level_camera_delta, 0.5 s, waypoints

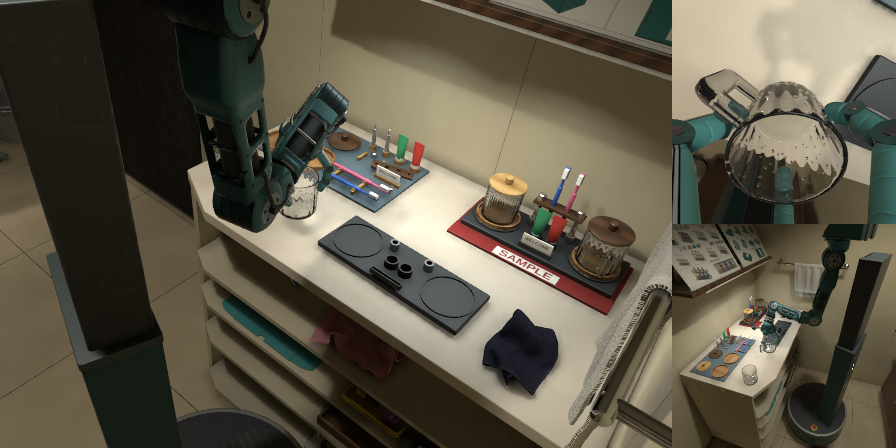R -28 716 995, -1 100 1, 68 1 -73, 84, tips 0 -48 152, 44 25 152, -45 26 152. Base. Camera 821, 5 63 77, 100 -8 0

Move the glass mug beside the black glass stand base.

R580493467499572500485t500516497i477487495m523488496 B500500500
